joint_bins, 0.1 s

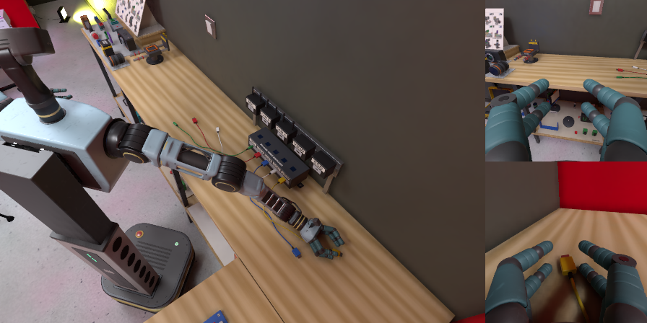R joints 12 77 -90 45 29 -54 -117, 60 -887 876, -36 -91 -20, -93 37 0, 33, tips 19 -25 131, 19 24 131, -19 27 131, -19 -28 132. L joints -11 123 -55 124 75 60 96, 396 361 1036, 83 -52 -21, -53 -85 0, 44, tips 19 30 131, 19 -30 131, -19 -30 131, -19 30 131. Torso joints 755. Base. Camera -380 -666 1852, 60 16 -79, 25 -97 0

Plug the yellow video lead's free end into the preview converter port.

126 130 127 131 124 130 133 76 128 128 128 128 128 128 128 128 128 128 128 128 128 128 128 128 128 128 128 102 128 128 128 128 128 128 128 128 128 128 128 128 128 128 128 128
